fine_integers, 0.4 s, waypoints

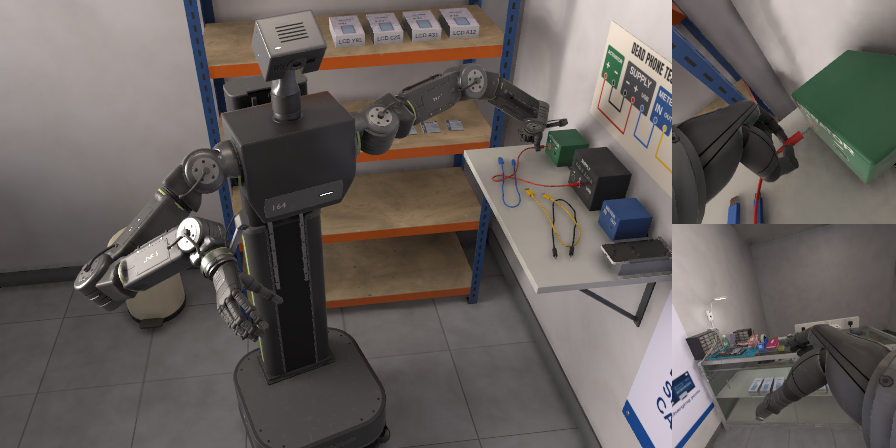R 517 -205 296, 60 61 -52, 80 -52 30, 81, tips 13 -10 103, 18 89 104, 3 90 105, -11 90 102, -24 88 86. L -74 845 29, 7 19 -98, 91 -42 -2, 1, tips 16 -28 91, 16 -46 92, 5 -38 53, -9 -36 47, -19 -35 43. Base. Camera 1234 -362 1026, -74 29 -60, 39 92 -4
51702,-20471,29587,-21549,-14062,-14054,8060,1253,-1035,10329,1775,8898,10427,330,8962,10528,-1055,8990,10218,-2365,8785,8576,-7427,84465,2928,-25349,-16161,-2452,150,1612,-2791,9096,1561,-4588,9222,539,-3814,5318,-864,-3599,4723,-1861,-3492,4264,0,0,0

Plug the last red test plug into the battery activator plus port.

51702,-20483,29583,-21539,-14053,-14067,8060,1252,-1034,10330,1776,8898,10428,330,8961,10529,-1056,8989,10218,-2365,8784,8576,-7157,85075,3022,-25260,-16124,-2830,27,1639,-3476,8796,1683,-3975,8842,539,-3822,5320,-871,-3613,4712,-1833,-3494,4253,-2,4,0
